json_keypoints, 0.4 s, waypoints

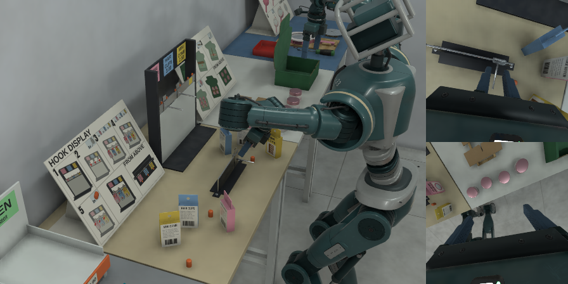R 361 -313 304, 6 0 -100, 0 -100 -1, 110. L 390 162 83, 45 8 -89, 17 -98 0, 26. Base. Camera -327 1545 1056, 45 -73 -52, -85 -52 1
{"right": {"points": [354.0, -313.4, 423.9, 361.6, -247.8, 304.5, 361.1, -377.8, 303.8]}, "left": {"points": [336.0, 152.2, 189.6, 394.3, 139.1, 83.0, 386.3, 184.2, 83.0]}, "base": [0.0, 0.0, 0.000]}

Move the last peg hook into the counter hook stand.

{"right": {"points": [354.0, -313.3, 424.0, 361.5, -247.7, 304.5, 361.0, -377.7, 303.9]}, "left": {"points": [339.6, 151.1, 155.9, 398.6, 138.5, 49.6, 390.6, 183.6, 49.7]}, "base": [-0.1, 0.1, 0.000]}
